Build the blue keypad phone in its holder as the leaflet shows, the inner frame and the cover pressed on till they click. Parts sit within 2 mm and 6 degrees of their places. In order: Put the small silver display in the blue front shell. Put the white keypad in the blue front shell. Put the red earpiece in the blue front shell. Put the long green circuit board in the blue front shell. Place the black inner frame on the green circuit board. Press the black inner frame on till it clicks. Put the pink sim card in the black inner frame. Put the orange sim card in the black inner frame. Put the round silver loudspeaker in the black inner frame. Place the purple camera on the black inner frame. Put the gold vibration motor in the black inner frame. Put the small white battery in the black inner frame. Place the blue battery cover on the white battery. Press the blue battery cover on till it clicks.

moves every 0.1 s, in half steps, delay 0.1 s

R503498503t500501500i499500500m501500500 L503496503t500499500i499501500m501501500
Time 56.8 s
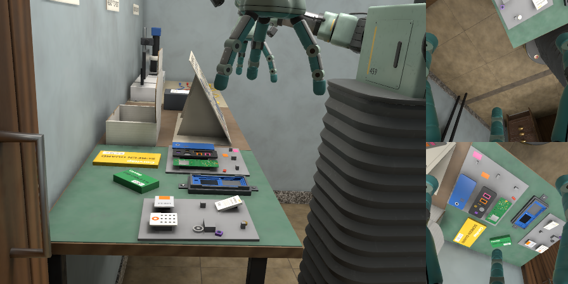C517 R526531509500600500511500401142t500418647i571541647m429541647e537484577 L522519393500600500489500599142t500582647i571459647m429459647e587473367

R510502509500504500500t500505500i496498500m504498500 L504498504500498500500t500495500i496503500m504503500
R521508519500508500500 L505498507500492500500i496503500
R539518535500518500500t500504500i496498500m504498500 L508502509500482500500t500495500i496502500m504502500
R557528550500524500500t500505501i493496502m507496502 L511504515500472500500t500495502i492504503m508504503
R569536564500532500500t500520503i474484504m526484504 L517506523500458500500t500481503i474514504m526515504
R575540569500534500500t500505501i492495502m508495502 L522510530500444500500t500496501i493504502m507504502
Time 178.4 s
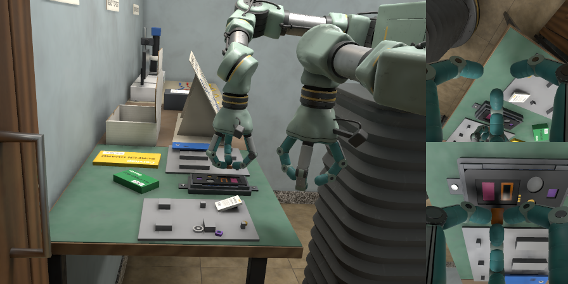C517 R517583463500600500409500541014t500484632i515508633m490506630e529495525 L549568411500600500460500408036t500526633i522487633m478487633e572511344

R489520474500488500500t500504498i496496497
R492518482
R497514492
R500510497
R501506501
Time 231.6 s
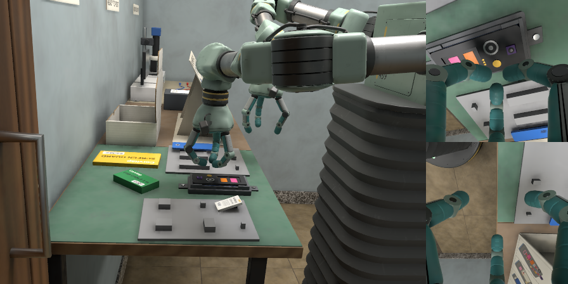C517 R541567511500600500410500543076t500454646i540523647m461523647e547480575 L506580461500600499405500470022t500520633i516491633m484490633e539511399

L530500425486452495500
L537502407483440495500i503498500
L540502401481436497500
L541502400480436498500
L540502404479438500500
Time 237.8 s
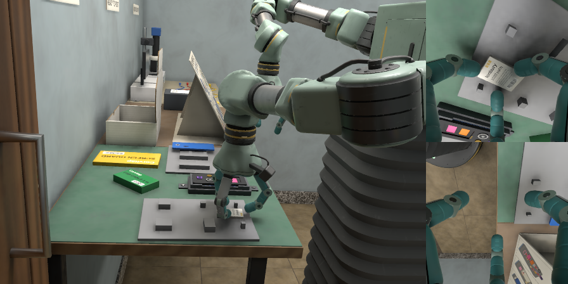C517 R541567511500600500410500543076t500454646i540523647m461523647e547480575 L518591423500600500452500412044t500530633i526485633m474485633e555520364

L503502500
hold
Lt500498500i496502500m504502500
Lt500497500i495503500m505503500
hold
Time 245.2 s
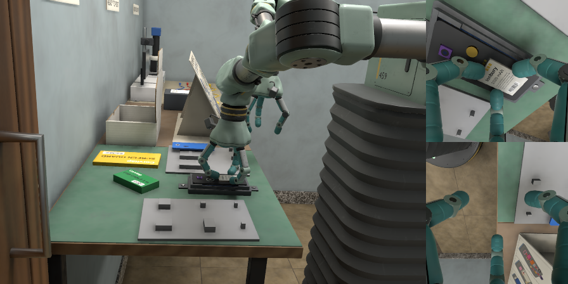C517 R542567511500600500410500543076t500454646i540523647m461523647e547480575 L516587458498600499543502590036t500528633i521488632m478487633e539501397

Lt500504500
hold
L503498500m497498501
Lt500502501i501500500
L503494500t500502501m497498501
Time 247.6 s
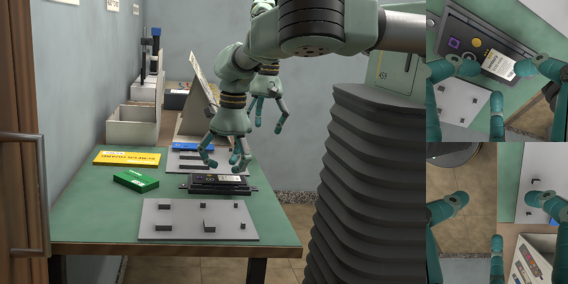C517 R541567511500600500410500543076t500454646i540523647m461523647e547480575 L516580458500600500543500590044t500530633i526485633m474485633e539496396

R472504504 L512494484500486500500t500507506i507496507m493496507
R438512512 L522488469500470500500t500506505
R410518517 L533484454500454500500
R387524522 L546480436500434500500
R375526523 L555478423500420500500
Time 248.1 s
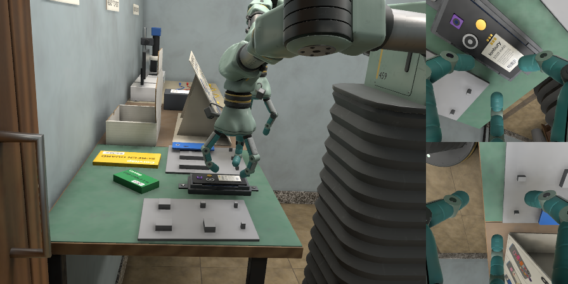C517 R529570514500600500410500543076t500454646i540523647m461523647e546482575 L520579452500600500523500597059t500536639i533481640m467481640e541495389

R371526525 L561476413500412500500
R371526525 L564474410500408500500t500501500
R371524525 L564474410500406500500t500501501
R380524524 L564474410500406500500t500501501
R401518519 L563474411500406500500
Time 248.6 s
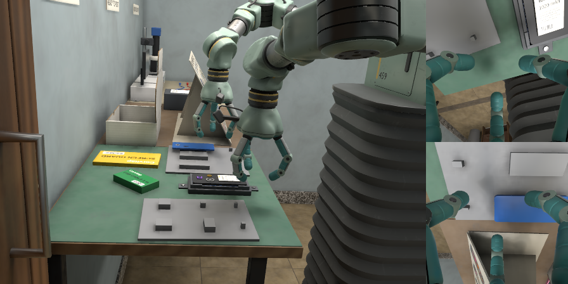C517 R501576519501600500410500543076t500454646i540523647m461523647e542487570 L533573433499600501456499590060t500538640i533481640m467481640e550495369

R429514514 L564474410499406499500
R461506508 L563474411499406499500
L564474413499408499500
L559476421500416500500
R503498500 L551480433500428500500
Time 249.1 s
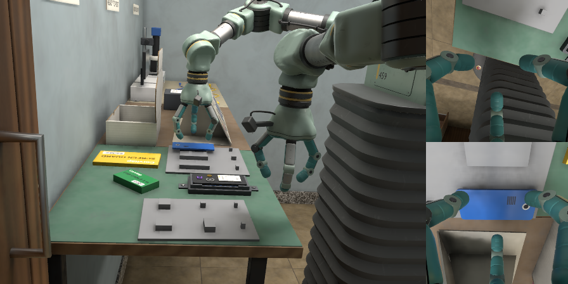C517 R493578520500600500410500543076t500454646i540523647m461523647e539490566 L544569417500600500414500552060t500538640i533481640m467481640e564496351

L537484450500446500500
L525490466499464499500
L513494482499480499500
L508496494
hold
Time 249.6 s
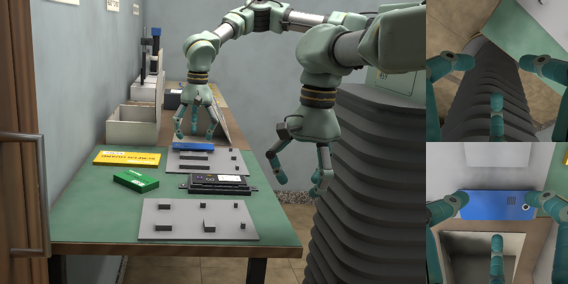C517 R494578520500600500410500543076t500454646i540523647m461523647e539490566 L548568410500600500404500527060t500538640i533481640m467481640e571496345

hold
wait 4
R503496500 L500498503
hold
hold
hold
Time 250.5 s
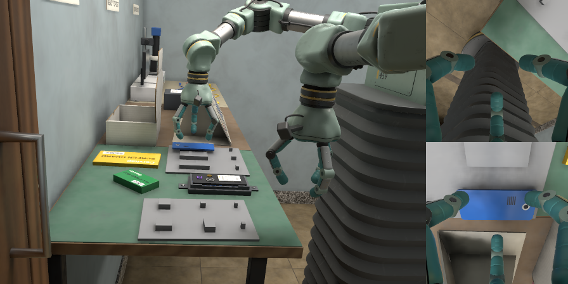C517 R494578520500600500410500543076t500454646i540523647m461523647e539489566 L548567410500600500404500527060t500538640i533481640m467481640e571496345

hold
R501506499
R501514499
R501524499
R503528500500502500500
R503530500
R503528500
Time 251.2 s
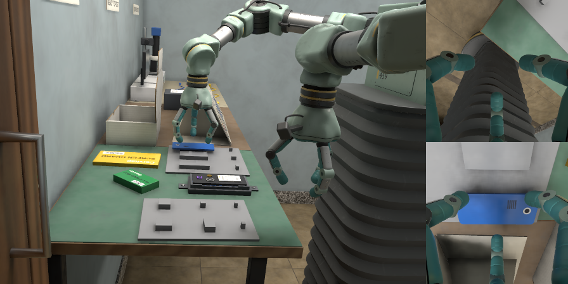C517 R494582520500600500410500544076t500454646i540523647m461523647e539492565 L548567410500600500404500527060t500538640i533481640m467481640e571496345

R503522500
R501514501
R501506501
hold
hold
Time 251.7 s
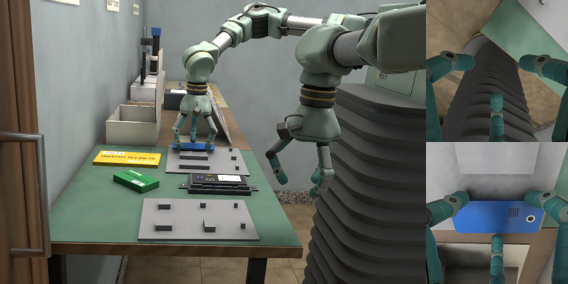C517 R493586520500600500410500544076t500454646i540523647m461523647e538495565 L548567410500600500404500527060t500538640i533481640m467481640e571496345

Rt500504500i496498500m504498500
Rt500511500i490495500m509494500
Rt500504500i495497500m505497500
Rt500503499i495497499m506496499
hold
hold
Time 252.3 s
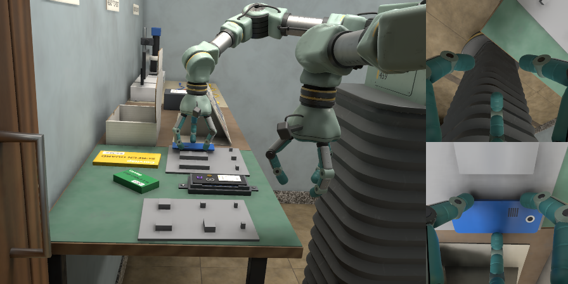C517 R493586520500600500410500544065t500460646i535519646m465520647e538495565 L549567410500600500404500527060t500538640i533481640m467481640e571496345

R503494500
R503488500
R503478500
R503466500
R504458493
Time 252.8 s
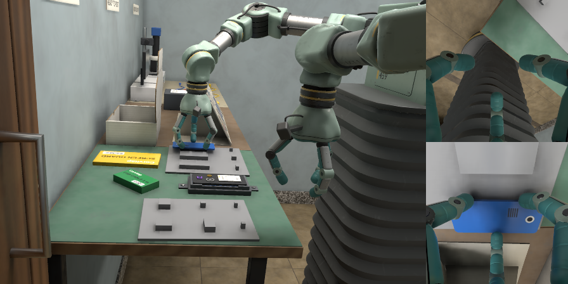C517 R494584520500600500410500544063t500460646i534518646m466520646e539493565 L548568410500600500404500527060t500538640i533481640m467481640e571496345

R507452480
R514454451
R521456419
R527466388
R532474368500498500500
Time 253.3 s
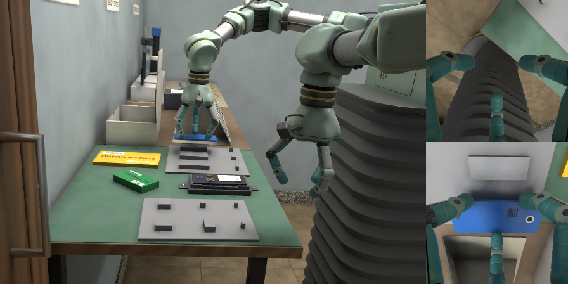C517 R495576512500600500410500544063t500460646i534518646m466520646e537488560 L549567410500600500404500527060t500538640i533481640m467481640e571496345

R537484356
R538490355m503499499
R540496353
R538498355
R537498359
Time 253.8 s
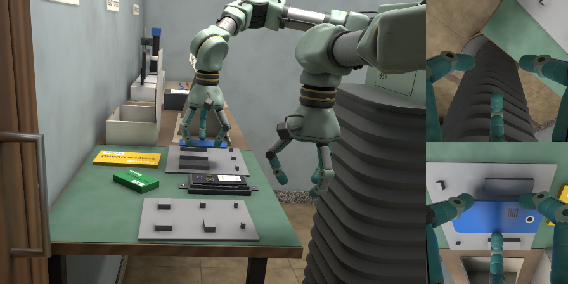C517 R502573483500600500410500543063t500460646i534518646m466520646e531487540 L548568410500600500404500527060t500538640i533481640m467481640e571496345

R535498370
R528496396
R518496428
R510496461 L503496503
hold
